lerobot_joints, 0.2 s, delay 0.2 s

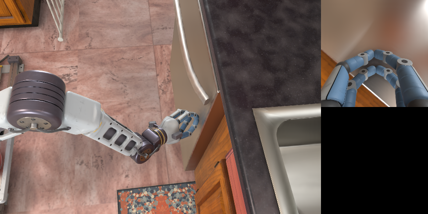R joints 3 49 104 -45 -49 -15, 1064 95 665, 80 49 -34, -5 63 78, 0, tips 18 -7 146, 18 6 146, -18 9 145, -18 -4 145. Torso joints 145. Base. Camera 873 -334 1640, 8 44 -89, 99 -10 4
{"j1.pos": 3.0, "j2.pos": 49.3, "j3.pos": 104.5, "j4.pos": -44.6, "j5.pos": -49.5, "j6.pos": -14.8, "grip.pos": 0, "thumb_x.pos": 18.4, "thumb_y.pos": -7.1, "thumb_z.pos": 146.0, "index_x.pos": 18.4, "index_y.pos": 5.9, "index_z.pos": 145.9, "middle_x.pos": -18.4, "middle_y.pos": 8.6, "middle_z.pos": 145.5, "ring_x.pos": -18.4, "ring_y.pos": -3.9, "ring_z.pos": 145.0, "t1.pos": 144.5, "forward.pos": 0.0, "left.pos": 0.0, "turn_left.pos": 0.0}

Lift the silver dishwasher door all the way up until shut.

{"j1.pos": 3.4, "j2.pos": 47.4, "j3.pos": 106.9, "j4.pos": -44.7, "j5.pos": -49.2, "j6.pos": -14.6, "grip.pos": 0, "thumb_x.pos": 18.4, "thumb_y.pos": -4.2, "thumb_z.pos": 145.2, "index_x.pos": 18.4, "index_y.pos": 2.8, "index_z.pos": 144.8, "middle_x.pos": -18.4, "middle_y.pos": 5.2, "middle_z.pos": 144.7, "ring_x.pos": -18.4, "ring_y.pos": -1.4, "ring_z.pos": 144.2, "t1.pos": 144.6, "forward.pos": 0.1, "left.pos": 0.0, "turn_left.pos": 0.0}
